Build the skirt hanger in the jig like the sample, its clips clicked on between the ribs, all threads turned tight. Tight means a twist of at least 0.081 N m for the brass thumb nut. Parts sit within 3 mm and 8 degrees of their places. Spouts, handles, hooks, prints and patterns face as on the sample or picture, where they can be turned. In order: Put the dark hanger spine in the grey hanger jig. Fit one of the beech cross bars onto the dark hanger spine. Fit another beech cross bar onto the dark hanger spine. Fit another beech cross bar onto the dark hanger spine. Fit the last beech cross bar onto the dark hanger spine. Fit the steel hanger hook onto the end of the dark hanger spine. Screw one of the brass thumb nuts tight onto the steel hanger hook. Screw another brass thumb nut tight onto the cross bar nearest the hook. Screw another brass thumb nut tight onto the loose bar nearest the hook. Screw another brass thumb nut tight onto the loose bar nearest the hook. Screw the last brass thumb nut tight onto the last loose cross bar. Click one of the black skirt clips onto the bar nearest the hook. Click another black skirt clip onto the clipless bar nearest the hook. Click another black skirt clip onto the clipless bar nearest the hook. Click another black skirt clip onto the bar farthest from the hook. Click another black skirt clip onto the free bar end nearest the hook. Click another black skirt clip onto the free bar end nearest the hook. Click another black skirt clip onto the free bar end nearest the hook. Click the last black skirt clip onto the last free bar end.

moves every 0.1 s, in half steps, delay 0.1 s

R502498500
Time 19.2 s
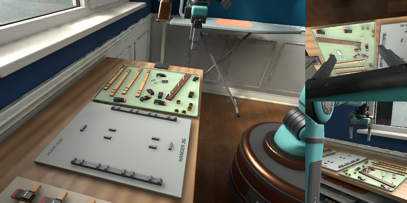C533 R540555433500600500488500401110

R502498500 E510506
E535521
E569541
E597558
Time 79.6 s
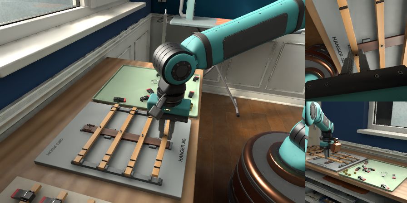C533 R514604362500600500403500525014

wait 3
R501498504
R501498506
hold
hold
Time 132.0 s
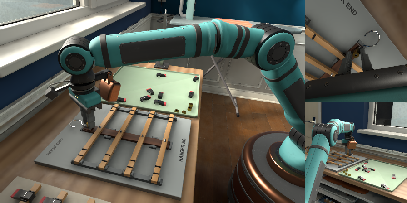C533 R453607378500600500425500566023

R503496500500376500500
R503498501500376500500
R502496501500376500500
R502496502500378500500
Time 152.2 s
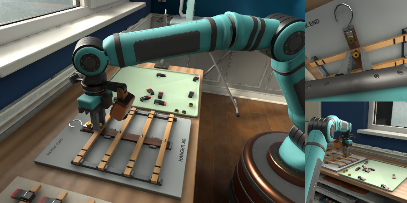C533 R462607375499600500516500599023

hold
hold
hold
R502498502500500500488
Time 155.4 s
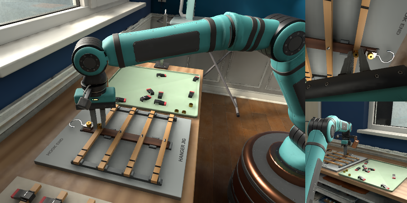C533 R462607375500600500400500495014

R502498502500634500500
R502498501500634500500
R503498501500634500500
R501498502500608500500
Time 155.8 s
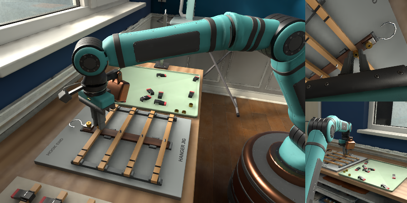C533 R462607375500600500429500571014

R502498501500564500500
hold
hold
hold
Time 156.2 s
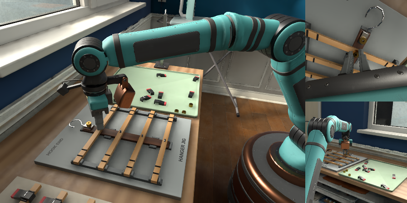C533 R462607375500600500461500592014

hold
R502498501500502500510
R502498501500496500508
R502496501500456500500
R504494502500412500500
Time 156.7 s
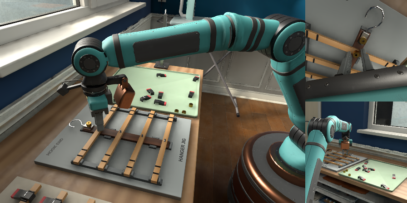C533 R462607375500600500459500591022

R504494502500380500500
R502496501500368500500
R501498501500366500500
R501498502500366500500
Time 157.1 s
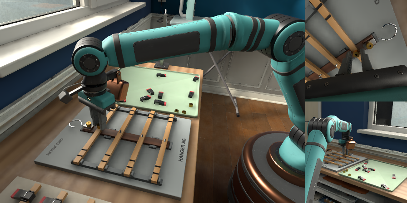C533 R462607375500600500414500551022

R503496501500366500500
R502496502500366500500
R502496502500366500500
R501498503499366502500
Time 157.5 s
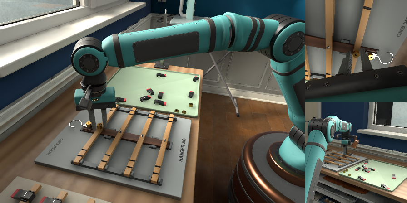C533 R462607375500600500405500470022

R502496501499366502500
R502496501499368502500
R503496500500368500500
R503498501500366500500
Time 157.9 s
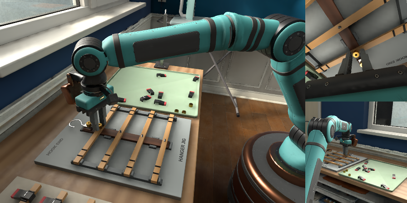C533 R462607375500600500458500409022

R502496501500366500500
R502496502500366500500
R502496502500366500500
R502496501500366500500
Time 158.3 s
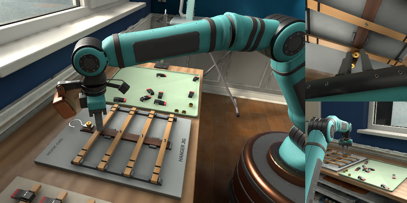C533 R462607375500600500539500408022

R502496501500366500500
R503496503500368500500
R502498503499368498500
R503498501499366498500
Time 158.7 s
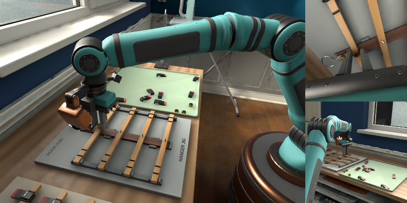C533 R462607375500600501594501467022

R502498500500366500500
R502496500500366500500
R501496502500366500500
R501496503500366500500
